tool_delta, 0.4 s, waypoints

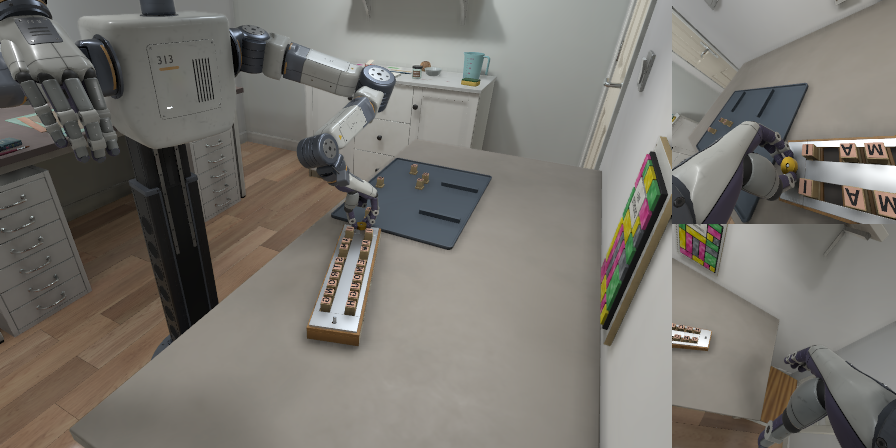R -311 172 512, 0 100 0, 73 0 -69, 96, tips 15 -12 123, 21 106 124, 4 106 125, -13 107 122, -28 104 102. L 65 522 903, 0 100 0, -93 0 -37, 17, tips 15 -31 124, 24 -64 126, 6 -62 125, -10 -41 57, -22 -41 52. Base. Camera 1434, 0 50 86, 100 -1 0

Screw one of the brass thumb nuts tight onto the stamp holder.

R500500500 L500500500500500537485t503478492i498514496m500510496r500499498l500499499 B500500500
